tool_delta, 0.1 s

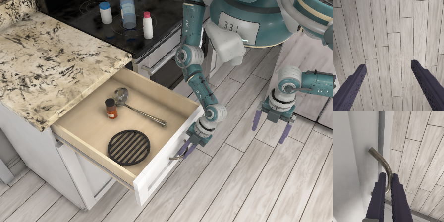R 51 945 628, -44 89 -10, 77 32 -55, 9. L 314 762 583, 0 100 0, 82 0 -57, 80. Camera 999, -1 75 67, 100 1 0

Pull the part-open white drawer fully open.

R500507500499500500491 L500500500
